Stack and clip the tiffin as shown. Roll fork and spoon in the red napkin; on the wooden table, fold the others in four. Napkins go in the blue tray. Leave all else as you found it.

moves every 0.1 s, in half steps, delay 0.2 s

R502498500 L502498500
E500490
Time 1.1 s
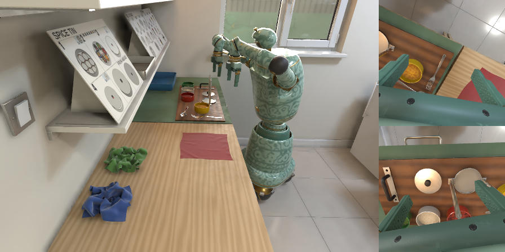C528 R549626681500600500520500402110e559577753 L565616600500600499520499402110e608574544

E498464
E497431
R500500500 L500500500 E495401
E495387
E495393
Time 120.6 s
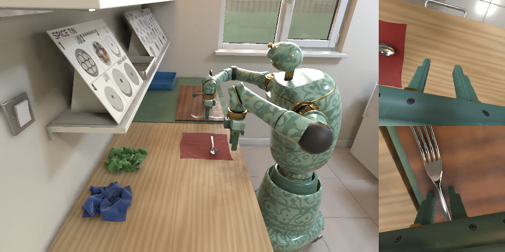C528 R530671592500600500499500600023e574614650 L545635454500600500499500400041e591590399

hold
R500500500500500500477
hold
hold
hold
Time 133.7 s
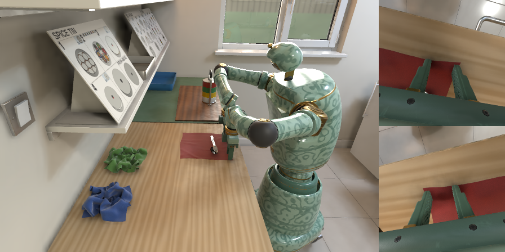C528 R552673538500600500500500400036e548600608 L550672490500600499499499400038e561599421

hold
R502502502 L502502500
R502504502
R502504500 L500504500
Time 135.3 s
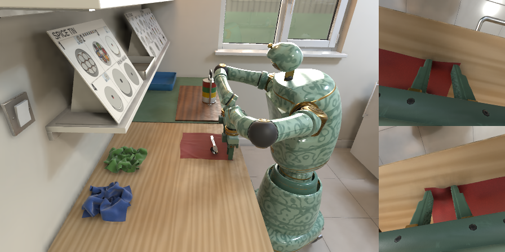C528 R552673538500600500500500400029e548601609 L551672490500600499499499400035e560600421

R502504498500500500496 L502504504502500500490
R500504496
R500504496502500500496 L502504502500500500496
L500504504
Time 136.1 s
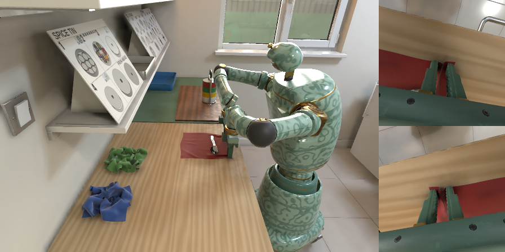C528 R552673537500600500500500400017e548601607 L551672491500600499499499400016e560599422

R502504498500500500497 L500504504500500498497
R502504496 L500504504
R502506496500500498497 L500504504500500500497
L502504504
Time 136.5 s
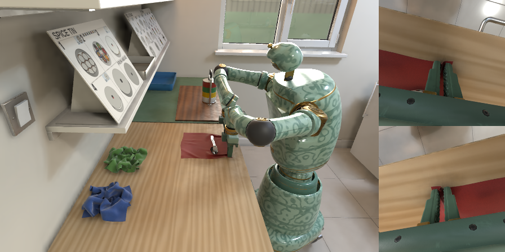C528 R552673536500600500499500400009e547601606 L551672492500600499499499400008e559599423

R500504498500500500495
L502504502
R502504498 L502504504
R502504498
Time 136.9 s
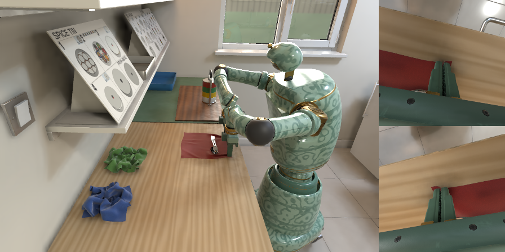C528 R552673536500600500499500400002e547601606 L551672492500600499499499400002e559599424

hold
hold
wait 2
R500502500500500498500 L500502500502500498500
R500498500 L500498500
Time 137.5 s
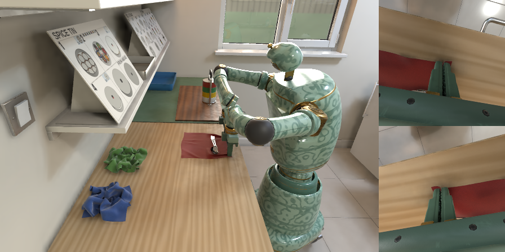C528 R552673535500600500499500400002e547601606 L551672493500600499499499400002e559599424

R498492498500500494500 L498492500502500496500
R498484498500500492500 L498484502502500492500
R496480500500500490500 L496480500500500490500
R492478500500500488500 L492480500500498488500
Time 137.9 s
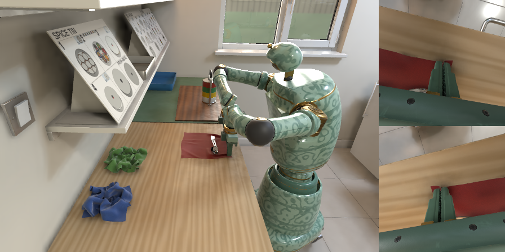C528 R552671535505600500499500400002e547600606 L550670493505600501499501400002e559599423

R490478500500500484500 L490480500500500484500
R488478498500500482500 L490480500500500482500
R488480500500500484500 L490482500500500482500
R488480500500500484500 L488482500500500482500
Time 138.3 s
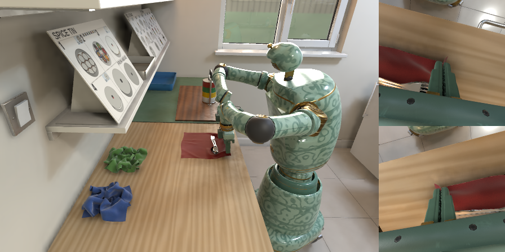C528 R549667535516599500499500400002e548599606 L548666493516599500500500400002e559597425

R486482500500500482500 L486484500500500484500
R484482498500500482500 L486484502500500484500
R484484500500500484500 L484486500500500484500
R484484500500500484500 L484488500500500484500
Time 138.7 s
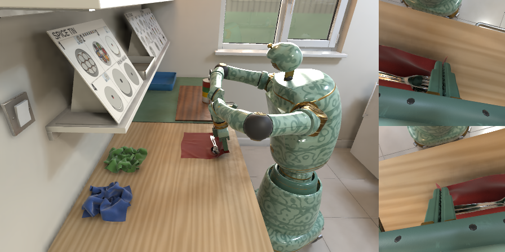C528 R546663535527596500499500400002e547599605 L545663493527596500500501400002e557596427

R482486500500500484500 L484490500500500484500
R480488500500500484500 L484490500500500484500
R480488500500500486500 L482490500500500486500
R480490500500500486500 L482492500500500486500
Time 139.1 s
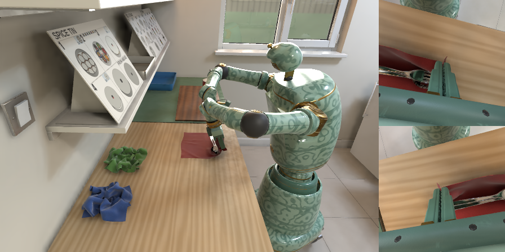C528 R542660535539592500499500400002e547599602 L541661493538592500500501400002e555596431

R480492500500500486500 L480496500500500486500
R480494500500500486500 L480496502500500486500
R482496498500500488500 L486496504500502488500e488544512
R484496498500500490500 L490496498500500494500e492578496
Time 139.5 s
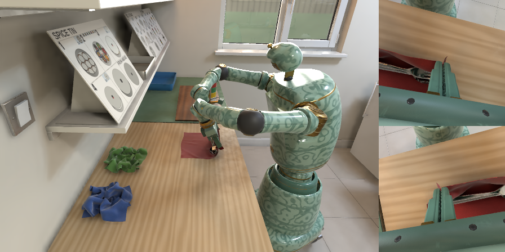C528 R538659535548588500499500400002e546599598 L537660493548588501500501400002e552596436

R488496498 L492500494e498564492
R492498500500500496500 L494502494e500528496
hold
hold
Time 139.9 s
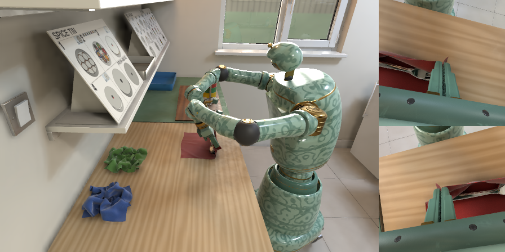C528 R535658535553585500499501400002e546599594 L535660492550586501500501400002e551607435

hold
hold
hold
R500500500 L500500500
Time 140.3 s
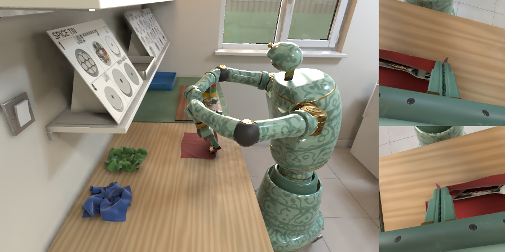C528 R535658535553585500499500400002e546599594 L535660492550587501500501400002e551607435

R496502500 L496500500
R492504502502502498500 L492500500
R488504502502504498500 L490502500500498502500
R486506502502504498500 L488502498500498504500
R484508500502504498500 L484502498
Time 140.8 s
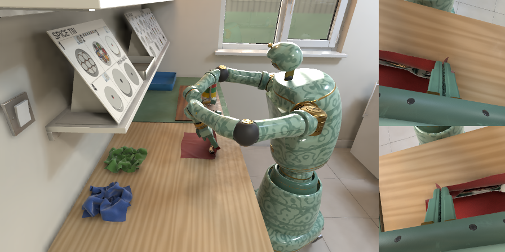C528 R532659535554584500498501400002e546600593 L533660492550587501500501400002e551608436

R484510500504506498500 L482504498500500504500
R482510502504506498500 L484506498
R484510502504506498500 L486506498
R486512502504506498500 L486506498500500502500
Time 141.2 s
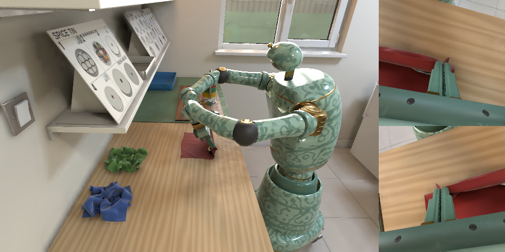C528 R528662536556583500494504400002e545601589 L529661492548588501500501400002e551608437

R486514502504504496500 L486508500
R486514502504504498500 L486510498
R488514502504504498500 L488510498
R490510502502504498500 L490506498
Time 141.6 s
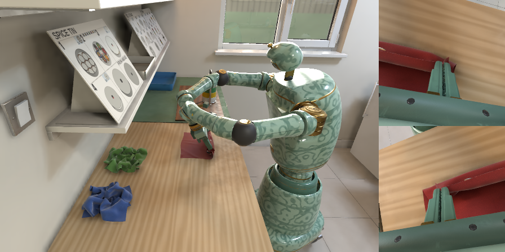C528 R525665536558582500490507401002e545604585 L526663491547588501500501400002e550609439

R492508502 L494504498
R496504502502502500500 L496502498
hold
R500500502
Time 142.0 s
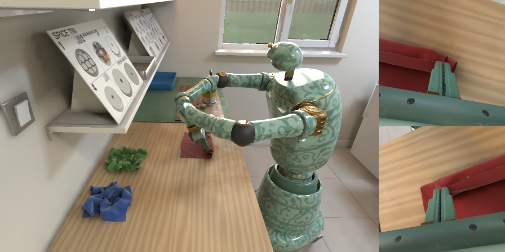C528 R524666536559581500488508401002e545606582 L524664491547588501501501400002e549610440

hold
hold
hold
R500500500 L502500498
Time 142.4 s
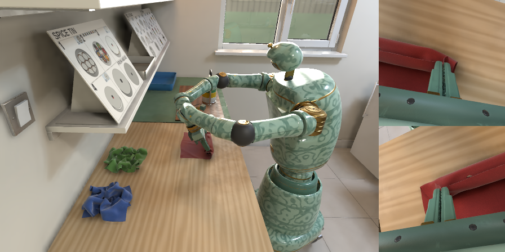C528 R524666536559581500488508401002e545606582 L524664492547588501500501400002e549610440

L500502500
R498502500502502504500 L496502500498500502500
R496504500502502506500 L494504500498500504500
R496506500502502506500 L494504500500500506500
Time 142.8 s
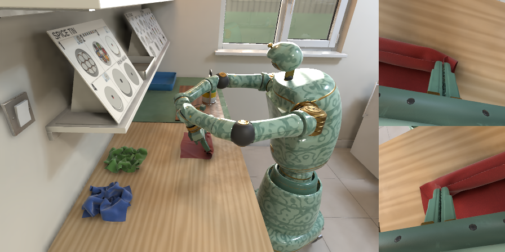C528 R523667536558582500487509401002e545606582 L524665492546589501501501400002e549611440

R496506498502502506500 L494506502
R494506498502502506500 L494506502500500504500
R494504498500502504500 L494506502
R496502498500502504500 L496502500500500504500
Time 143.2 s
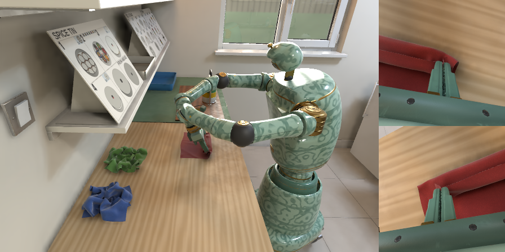C528 R522669536554584500486510401002e545606582 L522666492544590501500501400002e549612441

L498500500
R500500500 L500500500
hold
hold
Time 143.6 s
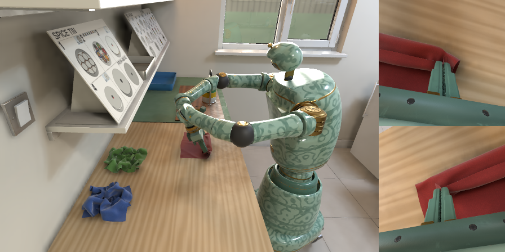C528 R521669535553585500485509402002e545606582 L522667492543590501500501400002e549612441

hold
hold
hold
hold
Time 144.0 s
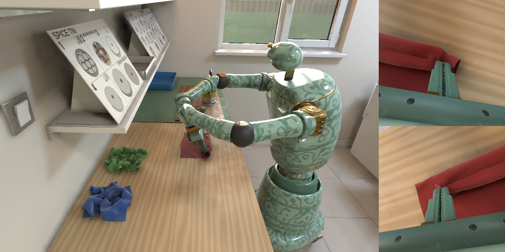C528 R521669535553585500485509402002e545606582 L522667492543590501500501400002e549612441

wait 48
R502498502500500500510 L500498500500500500506
R502498502500500500506
R500498502 L500500498500500500504
R500500502500500500505
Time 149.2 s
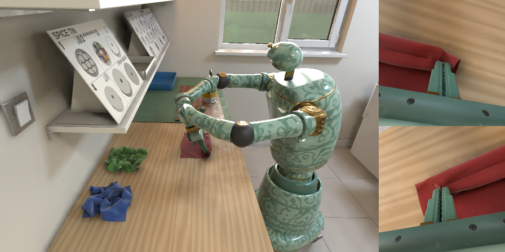C528 R521669536553585500485509402005e545606583 L521667492543590501501501400006e549612441

R500500502500500500508 L502498496
L502498496500500500503
R502498504500500500505 L500498498500500500508
R500498504 L500498498
